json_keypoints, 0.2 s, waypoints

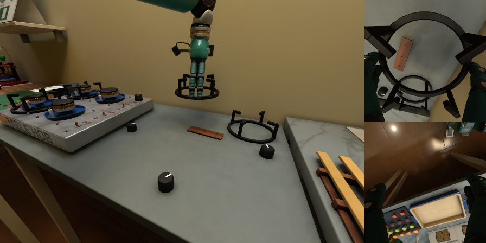R 238 -434 274, 0 0 -100, 0 100 0, 126, tips 0 -75 146, 12 74 147, -12 74 147. L 550 373 126, -2 0 -100, 80 60 -2, 126, tips 0 79 143, 12 -79 144, -12 -79 144. Base. Head 45 26. Camera 173 65 241, 63 64 -44, 71 -71 0
{"right": {"points": [237.1, -434.9, 394.0, 237.8, -507.5, 273.7, 237.6, -361.4, 274.3], "thumb": [0.0, -74.9, 145.6], "index": [11.5, 73.7, 146.7], "middle": [-11.5, 73.7, 146.7]}, "left": {"points": [552.4, 372.8, 246.1, 608.5, 416.5, 124.9, 491.6, 328.9, 127.3], "thumb": [0.0, 79.3, 143.0], "index": [11.5, -79.0, 143.8], "middle": [-11.5, -78.9, 143.6]}, "base": [0.0, 0.0, 0.000], "head": [0.787, 0.453]}

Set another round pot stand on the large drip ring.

{"right": {"points": [236.9, -435.0, 394.1, 237.5, -507.7, 273.9, 237.4, -361.6, 274.3]}, "left": {"points": [528.9, 420.1, 252.4, 586.0, 461.3, 130.8, 466.1, 377.9, 134.0], "thumb": [0.0, 59.7, 149.6], "index": [11.5, -64.8, 148.3], "middle": [-11.5, -62.6, 149.1]}, "head": [0.784, 0.453]}
